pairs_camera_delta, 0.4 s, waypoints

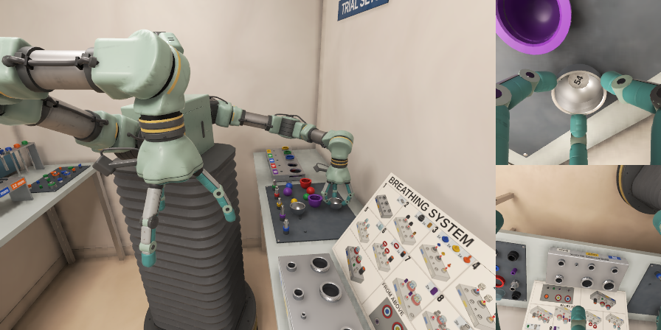R -111 95 424, 5 92 39, 31 -39 87, 142, tips 0 -82 147, 71 41 147, -71 41 147. L 350 138 1020, 5 92 39, 18 -39 90, 48, tips 0 33 146, 27 -16 146, -28 -16 146. Base. Camera 583, -5 -92 -39

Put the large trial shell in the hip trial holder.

R: position x=+0 y=+0 z=+0 rotation rx=+0.0 ry=+0.0 rz=+0.1 | L: position x=-11 y=-51 z=+12 rotation rx=+0.3 ry=+2.4 rz=+1.0 grip=-15 thumb thumb_x=+0 thumb_y=-11 thumb_z=-4 index index_x=-16 index_y=+9 index_z=-6 middle middle_x=+15 middle_y=+8 middle_z=-6 | base forward=+0 left=+0 turn_left=+0.0
